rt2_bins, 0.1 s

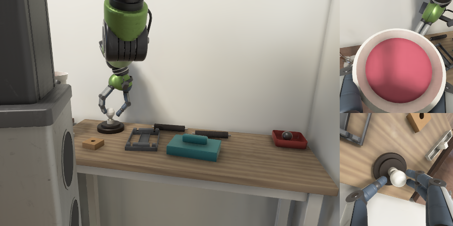R 596 -157 74, -10 33 -94, -28 90 35, 40, tips 0 -29 145, 12 28 147, -12 28 147. L 527 27 173, 55 -48 -69, -65 -76 1, 81, tips 0 50 145, 12 -46 147, -12 -50 146. Base. Camera -416 -183 369, 94 -19 -29, -19 -98 2

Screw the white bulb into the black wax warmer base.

0 128 128 128 128 128 128 175 128 128 128 128 128 128 128 128 128 128 128 128 128 128 128 121 128 128 128 128 128 128 128 128 128 128 128 128
